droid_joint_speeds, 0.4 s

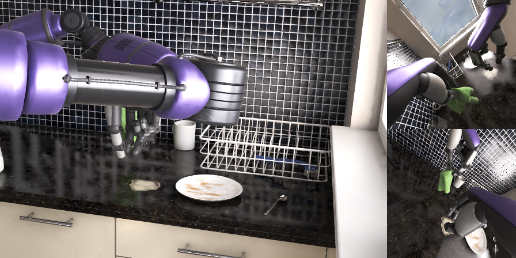R joints 84 5 -90 103 -132 76 -111, 627 205 112, 0 0 -100, 84 54 0, 24, tips 26 56 217, 41 107 219, 11 107 219, -17 70 116, -38 69 104. L joints 44 65 -32 109 88 -60 -16, 739 419 196, 14 -15 -98, -67 71 -21, 0, tips 25 -68 218, 42 -94 219, 11 -95 219, -18 -75 98, -39 -73 89. Torso joints 506. Camera -12 -1170 614, 52 81 -27, 85 -53 4

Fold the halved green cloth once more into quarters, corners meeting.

[0.00, 0.00, 0.00, 0.00, 0.00, 0.00, 0.00, 0.85, 0.000, 0.000, 0.000, 0.000, 0.000, 0.000, 0.000, 0.000, 0.000, 0.000, 0.000, 0.000, 0.000, 0.000, 0.000, 0.04, -0.15, -0.05, -0.06, -0.09, 0.02, -0.01, 1.00, 0.000, 0.000, 0.000, 0.000, 0.000, 0.000, 0.000, 0.000, 0.000, 0.000, 0.000, 0.000, 0.000, 0.000, 0.000, 0.000]
